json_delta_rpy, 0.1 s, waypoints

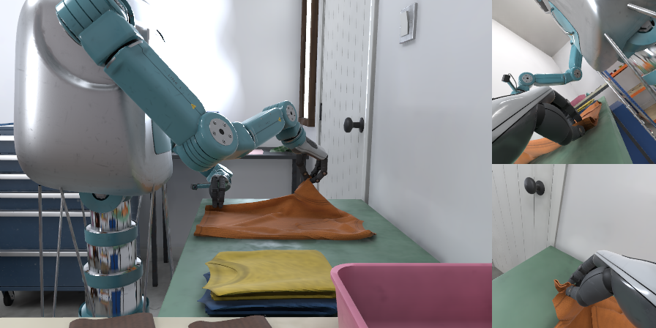R 512 114 891, -5 42 -91, 100 9 -1, 0, tips 14 44 122, 20 56 125, 3 55 124. L 258 144 802, -1 -76 -65, -13 64 -76, 6, tips 15 -37 124, 21 -58 125, 4 -59 125. Base. Camera 304 -1015 1097, 3 99 -15, 100 -3 1

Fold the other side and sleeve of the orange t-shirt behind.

{"right": {"position": {"x": 0.7, "y": -0.3, "z": 0.2}, "rotation": {"roll": 0.1, "pitch": 0.0, "yaw": -0.6}, "thumb": {"thumb_x": 6.0, "thumb_y": 29.7, "thumb_z": -16.2}, "index": {"index_x": -0.2, "index_y": -23.1, "index_z": -11.2}, "middle": {"middle_x": 1.5, "middle_y": -9.5, "middle_z": -5.0}}, "left": {"position": {"x": -0.8, "y": 1.0, "z": -0.9}, "rotation": {"roll": 0.8, "pitch": 0.1, "yaw": -0.3}, "grip": 0.00, "thumb": {"thumb_x": 1.1, "thumb_y": -15.1, "thumb_z": -5.0}, "index": {"index_x": -1.0, "index_y": 9.1, "index_z": -3.3}, "middle": {"middle_x": 0.0, "middle_y": 5.0, "middle_z": -2.0}}}
